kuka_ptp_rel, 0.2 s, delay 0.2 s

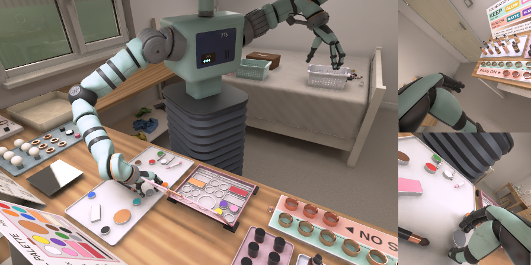R joints -10 66 -16 93 -100 80 53, 242 -412 18, 0 0 -100, -6 100 0, 39, tips 12 14 104, 20 65 106, 5 65 105. L joints 113 79 -88 131 -127 86 -124, 418 176 411, 0 0 -100, -100 0 0, 81, tips 13 10 103, 18 -89 104, 3 -90 105. Torso joints 325. Base. Camera 863 -554 642, -73 43 -53, 53 85 -4

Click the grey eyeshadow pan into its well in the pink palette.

R: GRIP(21.7)
R: SET_thumb({thumb_x 0.0, thumb_y 9.2, thumb_z 0.0})
R: SET_index({index_x 0.0, index_y -9.2, index_z 0.0})
R: SET_middle({middle_x 0.0, middle_y -8.7, middle_z 0.0})
L: PTP_REL {A1 -0.01, A2 -0.04, A3 -0.01, A4 -0.05, A5 0.00, A6 -0.01, A7 -0.01}
